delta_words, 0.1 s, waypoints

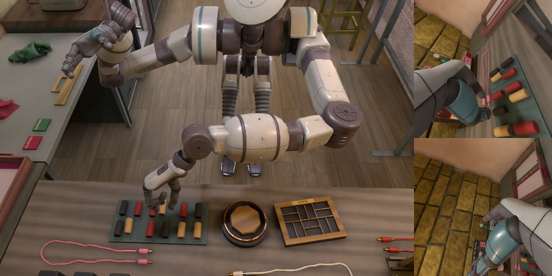R -370 525 724, 28 -15 -95, -89 32 -32, 119, tips 21 -14 152, 30 130 154, 6 130 155. L -174 860 413, 1 91 -41, 97 10 23, 12, tips 21 -35 153, 23 -81 155, 9 -54 93. Base. Camera 981, -3 78 62, 100 4 0

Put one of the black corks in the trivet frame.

R down 1 L right 2 down 5 near 12 tipnear 1 cw 5 tipright 2 open 1t500500500i500500500m500500500 B500500500
